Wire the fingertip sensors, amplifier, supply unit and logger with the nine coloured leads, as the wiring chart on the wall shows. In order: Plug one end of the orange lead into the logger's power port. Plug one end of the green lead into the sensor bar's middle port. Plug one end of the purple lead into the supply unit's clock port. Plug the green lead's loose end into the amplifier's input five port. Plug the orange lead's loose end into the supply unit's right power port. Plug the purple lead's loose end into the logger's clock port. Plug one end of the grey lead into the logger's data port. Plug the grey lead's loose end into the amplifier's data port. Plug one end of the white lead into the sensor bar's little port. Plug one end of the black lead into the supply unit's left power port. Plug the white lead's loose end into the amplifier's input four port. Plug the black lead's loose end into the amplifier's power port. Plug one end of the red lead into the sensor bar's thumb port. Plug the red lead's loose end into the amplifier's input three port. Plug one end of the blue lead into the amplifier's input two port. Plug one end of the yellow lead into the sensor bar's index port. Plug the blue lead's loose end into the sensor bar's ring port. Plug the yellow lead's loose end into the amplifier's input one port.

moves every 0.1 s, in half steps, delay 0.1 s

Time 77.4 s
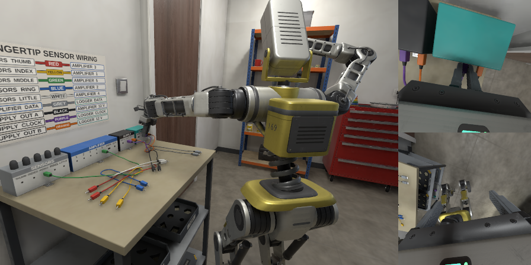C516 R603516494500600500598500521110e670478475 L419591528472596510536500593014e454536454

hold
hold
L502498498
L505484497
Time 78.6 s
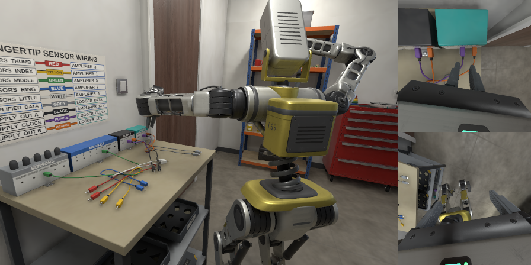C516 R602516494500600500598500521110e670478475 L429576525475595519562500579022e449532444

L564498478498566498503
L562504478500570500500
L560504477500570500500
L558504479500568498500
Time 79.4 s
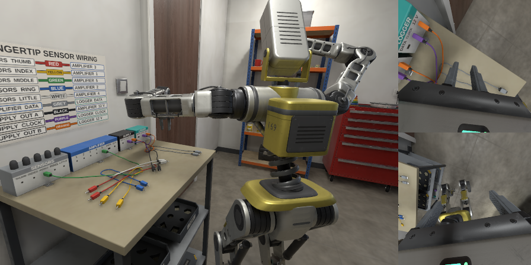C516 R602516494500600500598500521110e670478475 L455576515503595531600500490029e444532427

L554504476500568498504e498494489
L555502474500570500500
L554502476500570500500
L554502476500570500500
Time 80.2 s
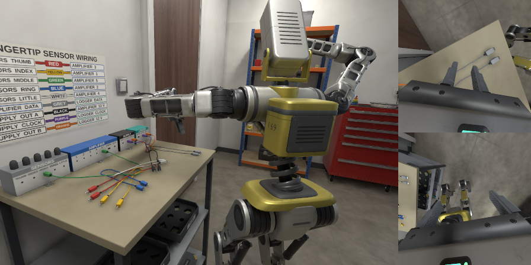C516 R602516494500600500598500521110e670478475 L478578504528595514543500410033e444532427

L560506469500568500500
L559512471498564500500e507504530
L553522474498558500500
L542532478500548500500
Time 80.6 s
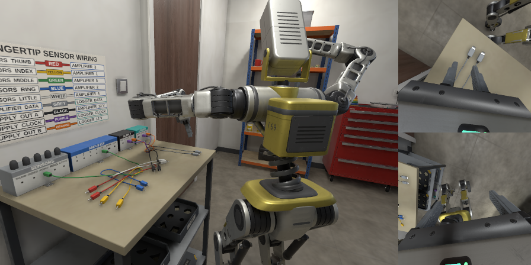C516 R602516494500600500598500521110e670478475 L491580498531595498495500400033e445534432

L531540483500538500500
L520538491500526500500
L513532496500514500500
L507518497500506500500
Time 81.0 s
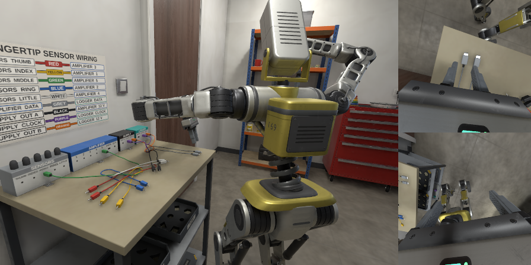C516 R602516494500600500598500521110e670478475 L497587495529595491471500404033e446537436

hold
hold
hold
L498518500500496500500
L500536498500492500497
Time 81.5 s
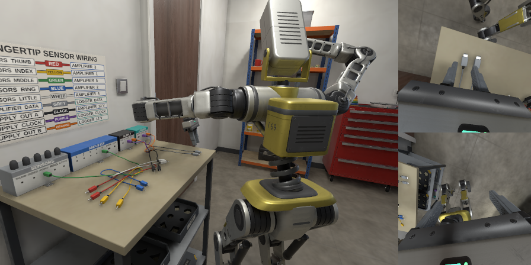C516 R602516494500600500598500521110e670478475 L497589495529595490469500405033e447538437

L502542498
L506538499502496500500
L509530497
L507522497500500500500
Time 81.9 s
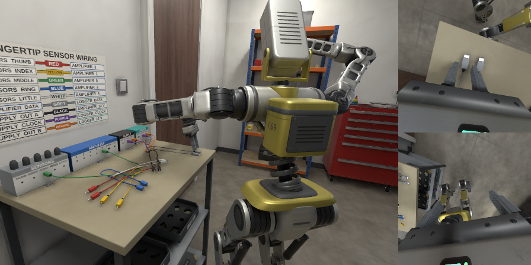C516 R602516494500600500598500521110e670478475 L498597494530595492473500404030e447540436

L502512498
L500504500500500500470
L500500500
hold
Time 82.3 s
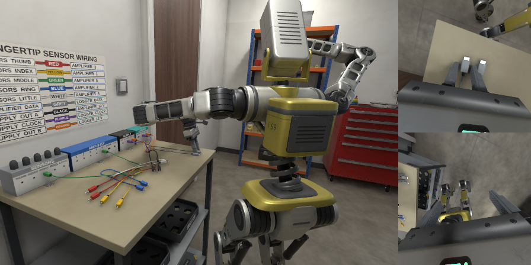C516 R602516494500600500598500521110e670478475 L498600494530595491473500404017e447541436

hold
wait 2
L500480500
L500460500500498500500
L498452502500488500500
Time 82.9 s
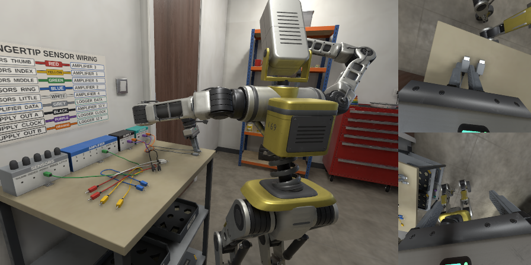C516 R602516494500600500598500521110e670478475 L498598494530595492473500404017e447541436

L495454503500478500500
L489450506500468500500
L480444511500458500500
L465444517500446500500
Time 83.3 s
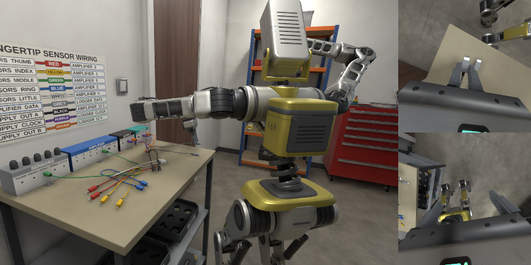C516 R602516494500600500598500521110e670478475 L497586495530595498492500400017e446537433

L454450519498438500500
L446458522500432498500e491474468
L441464525500430500500e492474472
L441470525500430500500
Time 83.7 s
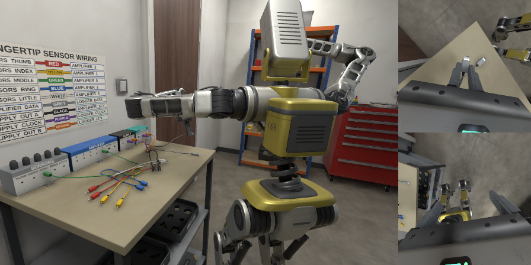C516 R602516494500600500598500521110e670478475 L487576499529595512538500407017e444532427

L442474523500430500500
L440478521500428500500
L440480521500428500500
L442484521500430502500
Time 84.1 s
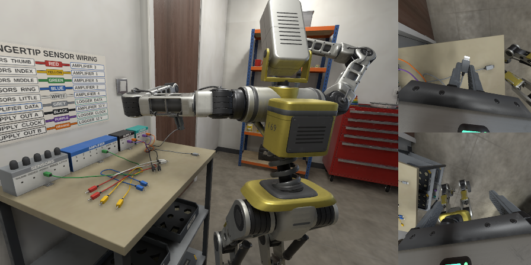C516 R602516494500600500598500521110e670479475 L474571504519595524579500439017e443529423

L442488521500430502500
L440494521500428500500
L438498518500428500500
L436502518500430500500
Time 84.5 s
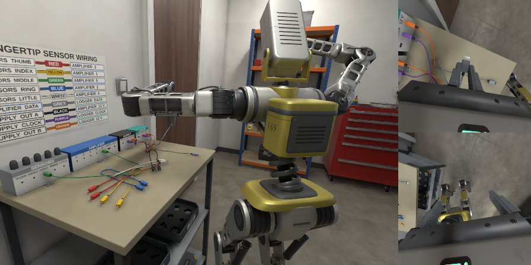C516 R602516494500600500598500521110e670479475 L461569508504595531599500488017e443529422

L436506518500430500500
L436514518500428500500
L437520516500428502500
L435524516500430502500e505502529
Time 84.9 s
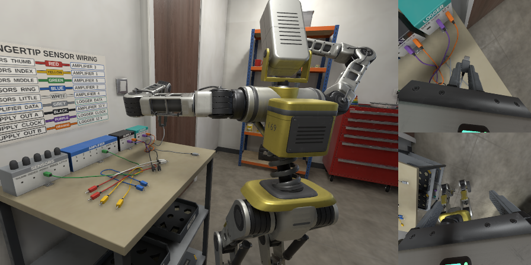C516 R602516494500600500598500521110e670479475 L447571512488595528592500540017e443530426

L435528516500430500500
L439534514502434500500
L447544512500440502500
L460550510500450502500
